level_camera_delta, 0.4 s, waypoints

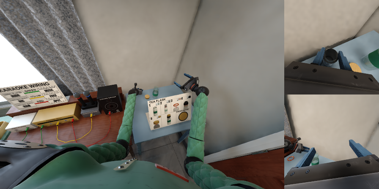R 338 543 657, -55 7 84, 77 -35 53, 110. L -23 823 797, 36 53 77, 91 0 -42, 43. Base. Camera 1656, 0 75 66, 100 0 0

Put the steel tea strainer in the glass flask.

R500500500500500500500 L585372476501529500493 B500500500
